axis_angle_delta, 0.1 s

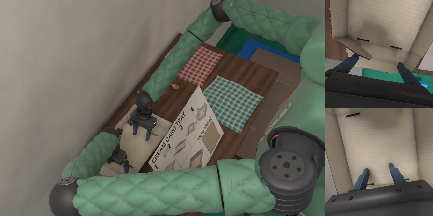R 694 -45 17, 0 26 -97, 100 0 0, 56. L 708 149 44, 0 0 -100, -100 5 0, 110. Base. Camera 136 738 1534, 29 -51 -81, -87 -49 -1

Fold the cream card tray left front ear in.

right position: -0.1 0.0 -0.7; rotation: 0.77 0.62 -0.13 0.2; gripper: 5.6
left position: -0.7 1.3 1.1; rotation: 0.38 0.92 -0.07 0.1
base: 0.0 0.0 0.0
